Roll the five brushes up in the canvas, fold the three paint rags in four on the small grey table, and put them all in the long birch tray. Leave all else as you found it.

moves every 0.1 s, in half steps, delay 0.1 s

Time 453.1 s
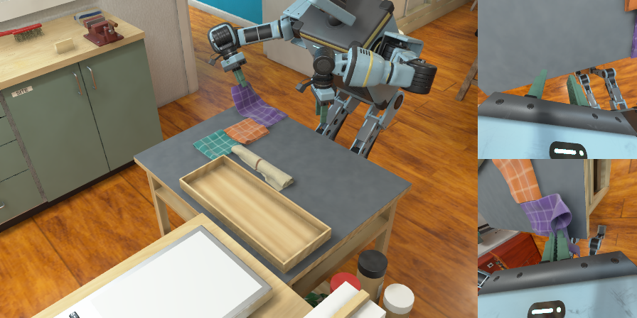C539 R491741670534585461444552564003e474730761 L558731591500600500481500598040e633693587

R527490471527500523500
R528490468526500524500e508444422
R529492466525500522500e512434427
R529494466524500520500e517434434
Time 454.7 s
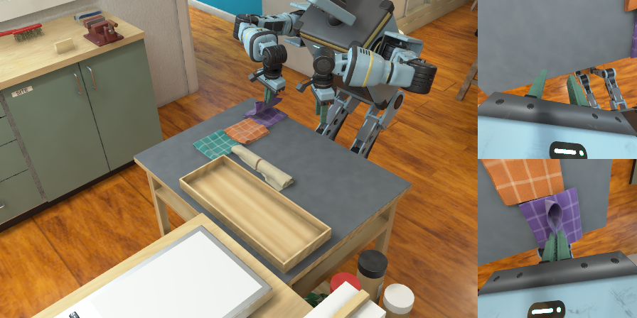C539 R514746645484597518436476573003e497694706 L559731591500600500481500598040e633693587

R511530486508500508500e525508472
R509532490506500504500
R508532492503500503500
R507532495503500503500
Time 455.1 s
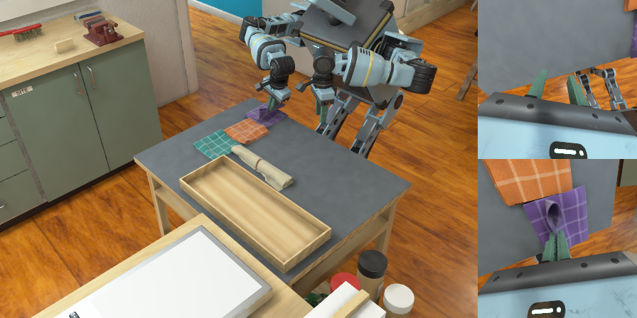C539 R516752642479595523437469571003e501696702 L558731591499600500481500598040e633692587

R507526495503500503500
R505520496
R501510497
hold
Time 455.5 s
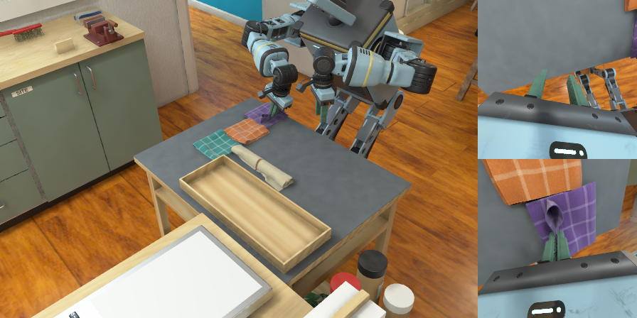C539 R518758641478594526438466571003e503699699 L559731591500600500481500598040e633692587

hold
R503500497503500501507
R505498496503500503517
R507496495504500505500
